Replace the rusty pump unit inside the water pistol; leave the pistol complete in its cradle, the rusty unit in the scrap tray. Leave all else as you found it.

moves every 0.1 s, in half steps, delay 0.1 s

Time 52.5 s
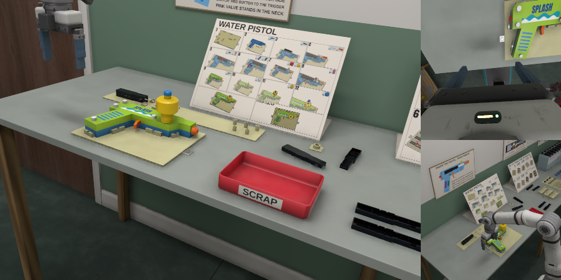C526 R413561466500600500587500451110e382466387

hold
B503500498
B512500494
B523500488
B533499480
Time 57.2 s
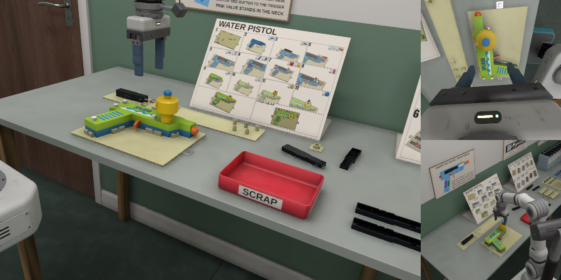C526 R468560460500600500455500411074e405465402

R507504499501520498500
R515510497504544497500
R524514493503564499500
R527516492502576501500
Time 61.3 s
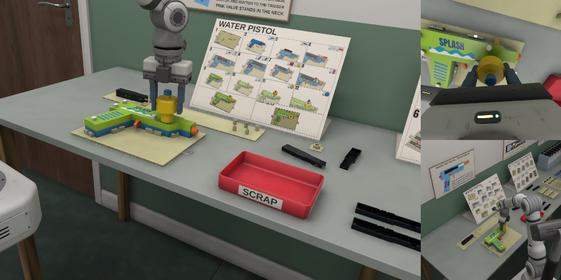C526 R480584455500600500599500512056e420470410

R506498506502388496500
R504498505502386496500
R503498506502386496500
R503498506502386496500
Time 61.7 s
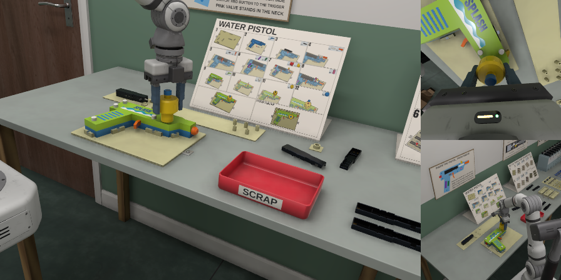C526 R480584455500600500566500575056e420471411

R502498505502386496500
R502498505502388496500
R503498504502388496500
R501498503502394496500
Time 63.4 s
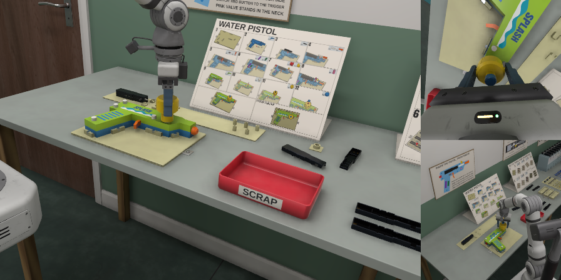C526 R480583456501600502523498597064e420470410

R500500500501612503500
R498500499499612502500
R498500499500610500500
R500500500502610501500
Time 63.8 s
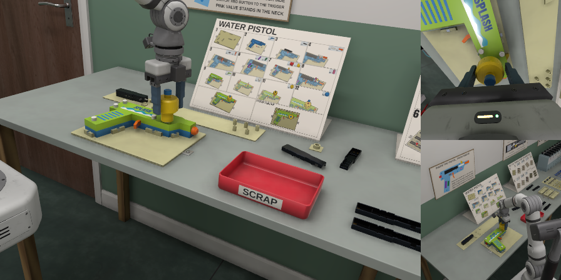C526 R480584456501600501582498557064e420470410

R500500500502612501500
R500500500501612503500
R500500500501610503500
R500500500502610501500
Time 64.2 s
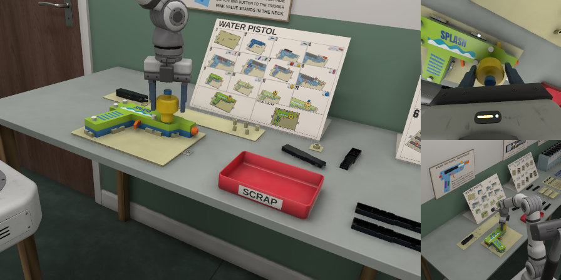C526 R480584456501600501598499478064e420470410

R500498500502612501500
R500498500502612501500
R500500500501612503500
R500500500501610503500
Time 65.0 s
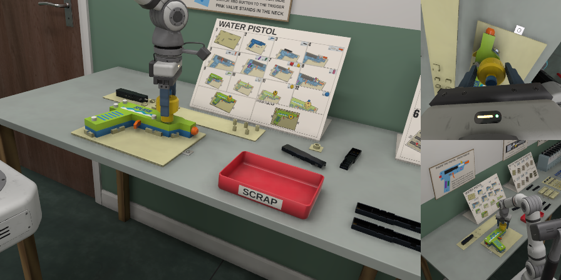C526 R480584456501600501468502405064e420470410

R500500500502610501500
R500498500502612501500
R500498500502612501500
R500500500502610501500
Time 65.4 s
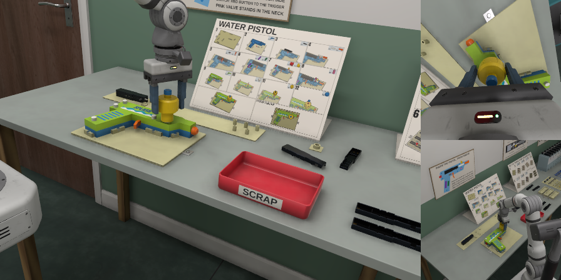C526 R480583456501600501409502460064e420470410

R500500500501610503500
R500500500501612503500
R500500500502612501500
R500500500502604501500
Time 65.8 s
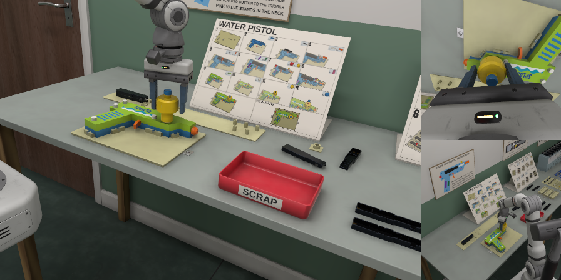C526 R480584456501600501409500540064e420470410

R500500500502564501500
R500500500500522500500
hold
R500498500500500500480
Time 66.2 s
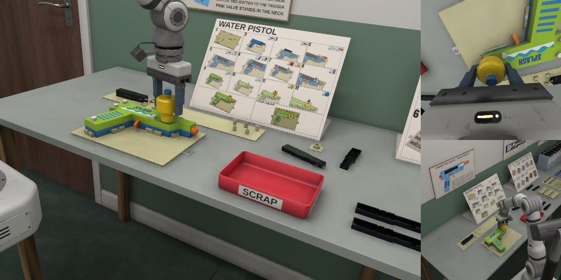C526 R480584456501600501424500565064e420470410

hold
hold
hold
hold
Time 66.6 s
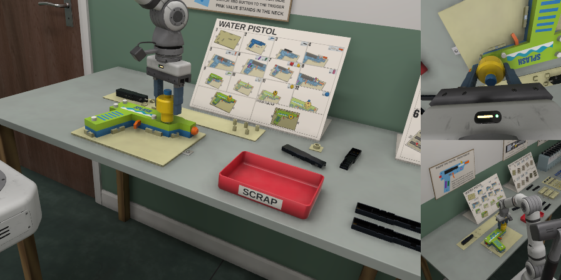C526 R480583456501600502424499565056e420470410

hold
R501500498500492500500
R501500498498454499500
R501500498499412497500
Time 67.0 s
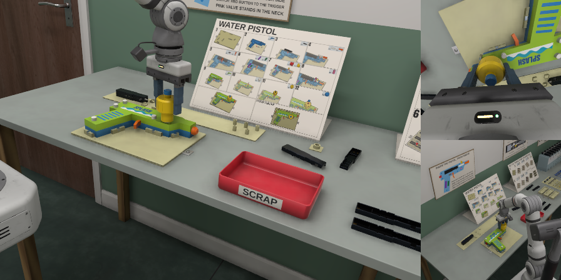C526 R480583456501600502416500554056e420470410

R501500498499392497500
R504500497497388496500
R504500497497386496500
R504500497498386495500
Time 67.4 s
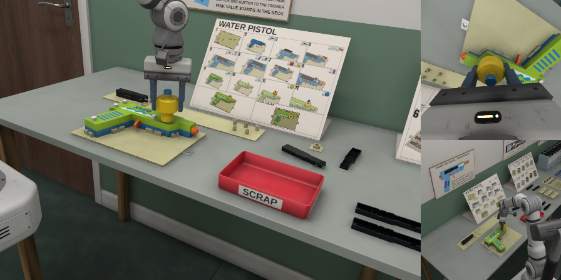C526 R479583456499600502403500476056e420470410

R505500498498388495500
R506500497499388493500
R507500499501386494500
R507500499501386494500
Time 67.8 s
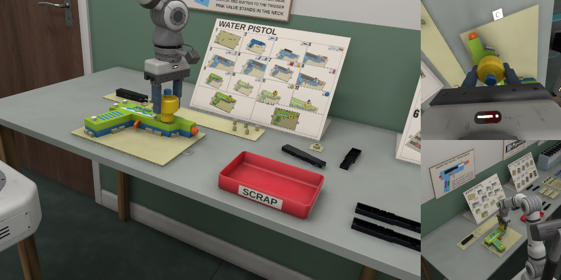C526 R479583456499600501453500412056e420470411

R509500500501386494500
R509500500503388495500
R508500502502388496500
R508500502502386496500
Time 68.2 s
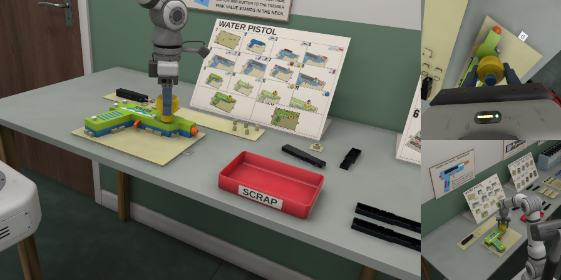C526 R479583456500600500533500406056e420470410

R507500504502386496500
R507500504502388496500
R507500504502388496500
R506500506502388496500
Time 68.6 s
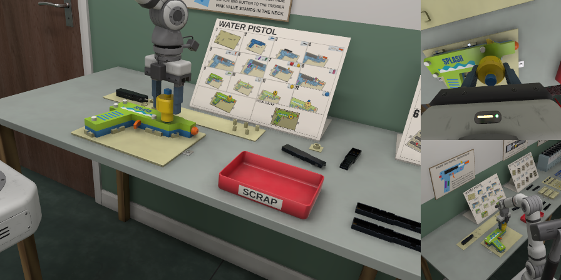C526 R479583455500600500592500461056e420470410

R506500506502388496500
R506500506502386496500
R503500506502386496500
R503500506502388496500
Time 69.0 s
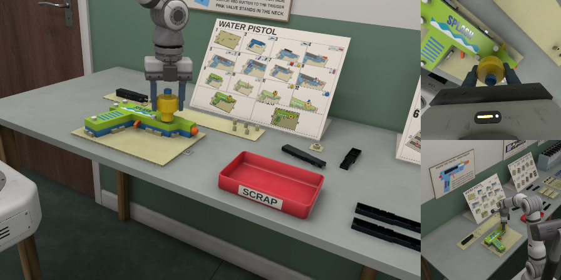C526 R480583455500600501591500543056e420470410

R502500505502388496500
R502500505502386496500
R502500505502386496500
R500500504502388496500
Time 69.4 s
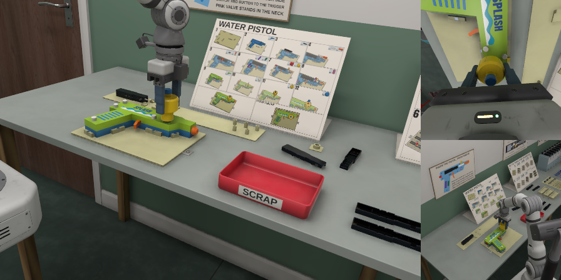C526 R480583456500600500529500596056e420470410

R501500503502388496500
R501500503502394496500
R501500503502434496500
R500500500504476497500
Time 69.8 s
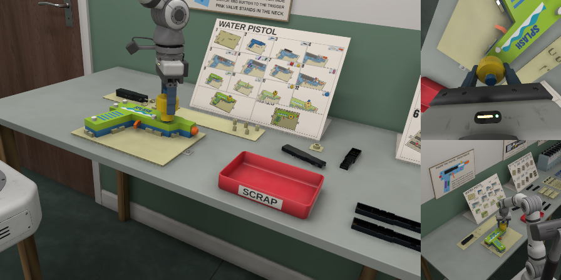C526 R480583456500600500461500592056e420470410

hold
R500500500
R500500500503500499510
R500500500503500499508
hold
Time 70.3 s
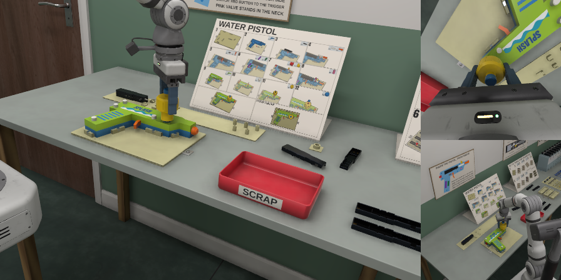C526 R480583456501600501459500591057e420470410

hold
R500500500500508500500
R500500500500548500500
R500500500502588501500
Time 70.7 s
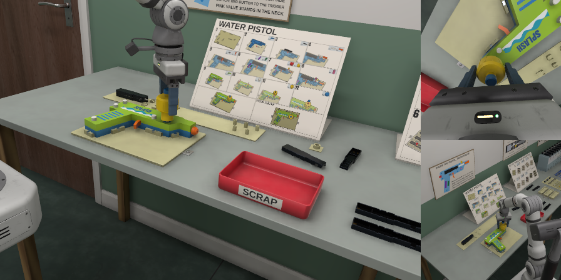C526 R480583456501600501466499594064e420470410

R500500500502606501500
R500500500502610501500
R500500500502612501500
R500498500501612503500
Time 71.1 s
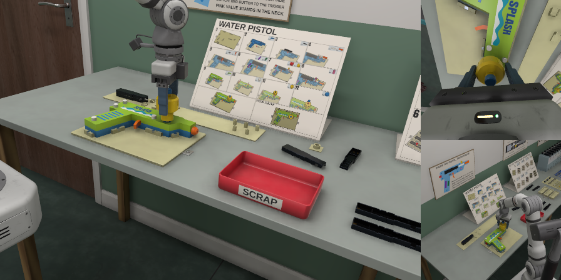C526 R480583456501600502543498590064e419470410

R500500500501612503500
R500500500501610503500
R498500499502610501500
R500500500502612501500
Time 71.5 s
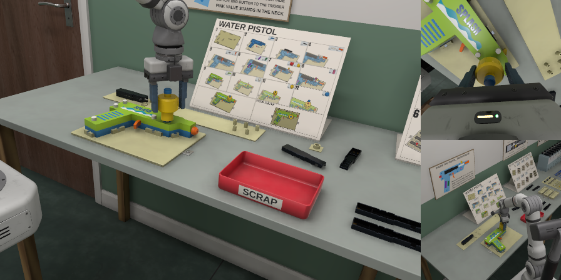C526 R480583456501600502596499529064e419470410

R500500500501612503500
R500500500501610503500
R500500500502610501500
R500498500502612501500
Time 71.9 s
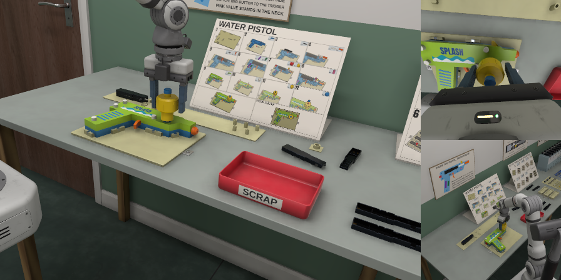C526 R480583456501600502586500449064e420470410

R500498500501612503500
R500500500501610503500
R500500500502610501500
R500500500502612501500
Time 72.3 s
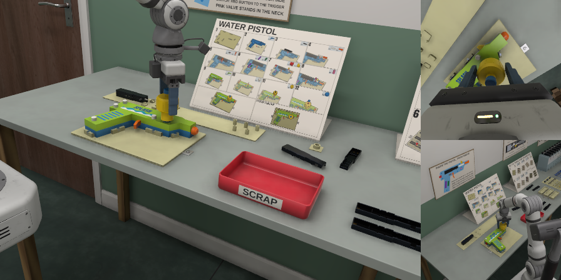C526 R480583456501600501520501402064e420470410

R498500499501612503500
R500500500501610503500
R500500500502610501500
R500500500502612501500
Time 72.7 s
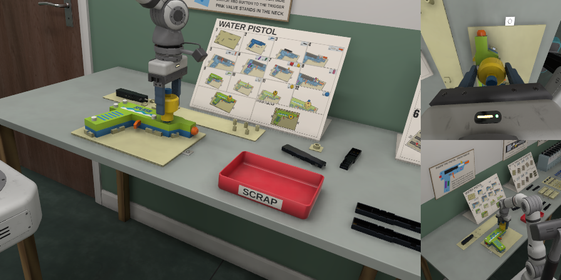C526 R480583456501600501433502426064e420470410

R500498500502612501500
R500498500502610501500
R500500500502610501500
R500500500501612503500
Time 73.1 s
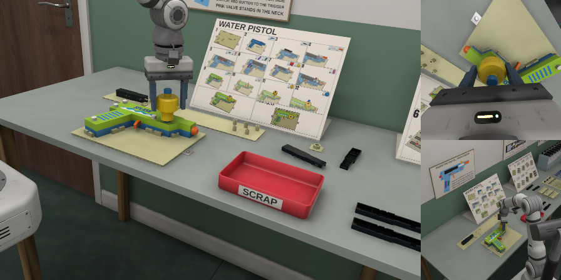C526 R480583456501600502401501489064e419470410

R500500500501612503500
R500500500502604501500
R498500499500564500500
R500500500500522500500
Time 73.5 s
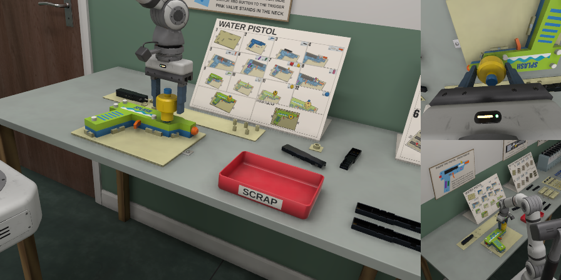C526 R480583456501600502421500562064e420470410

R500500500
R500498500500500500480
hold
R500500500
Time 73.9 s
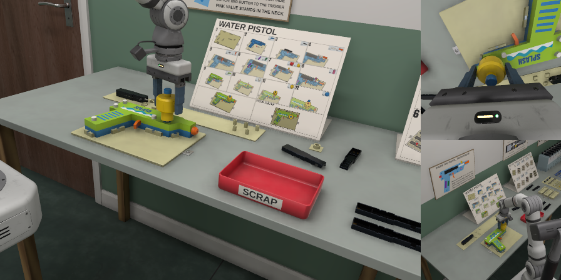C526 R480583456501600502424500565058e419470410

hold
R501500498500492500500
R501500498498454499500
R501500498498412499500
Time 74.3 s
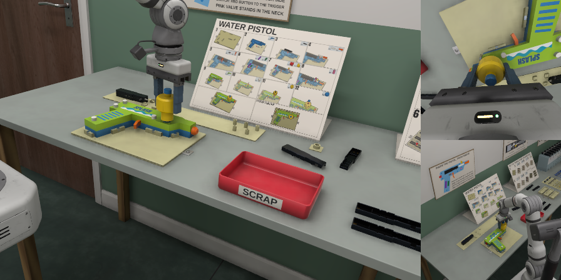C526 R480583456501600502420500560056e419470410

R501500498499392497500
R501500498499388497500
R504500497497388496500
R504500497498388495500
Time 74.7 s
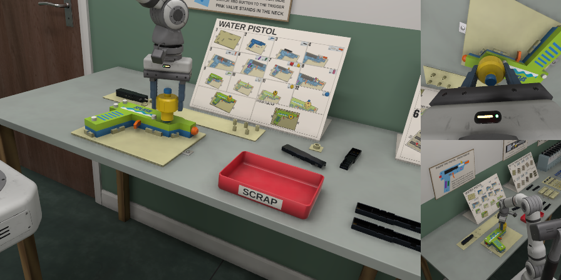C526 R480583456500600502401500486056e420470410

R505500498498386495500
R505500498498386495500
R507500499501388494500
R507500499501388494500
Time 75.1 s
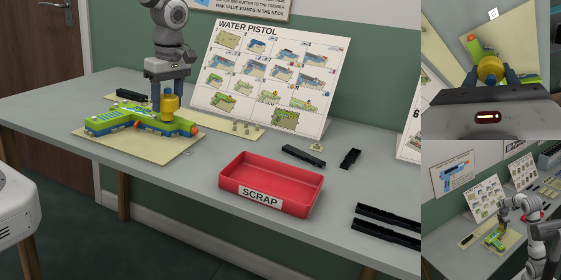C526 R479582456499600501444500417056e420470410

R509500500501386494500
R508500502501386494500
R508500502503388495500
R508500502502388496500
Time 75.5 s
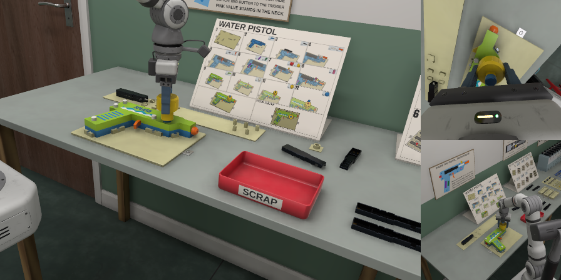C526 R479582456500600500524500403056e419470410

R507500504502388496500
R507500504502388496500
R506500506502388496500
R506500506502386496500
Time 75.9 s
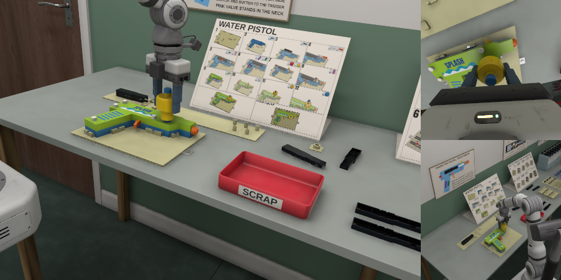C526 R479582455500600500588500452056e419470410

R506500506502386496500
R504500505502388496500
R503500506502388496500
R503500506502388496500
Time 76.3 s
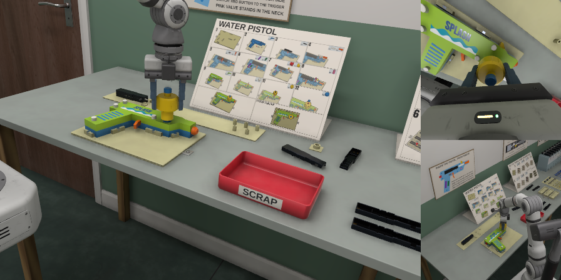C526 R480582455500600500594500533056e420470410

R502500505502388496500
R502500505502388496500
R502500505502386496500
R500500504502386496500
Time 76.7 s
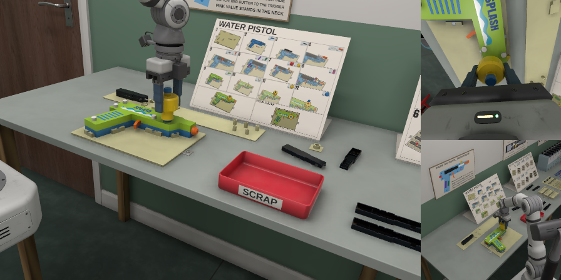C526 R480582456500600500540500592056e420470410

R501500503502388496500
R501500503502396496500
R501500503502434496500
R500500500504476497500
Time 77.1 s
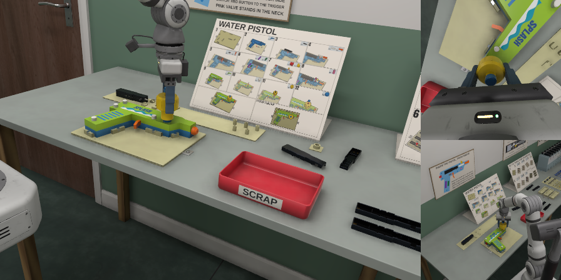C526 R480582456500600500461500592056e420470410

hold
hold
R500500500503500499510
R500500500503500499508
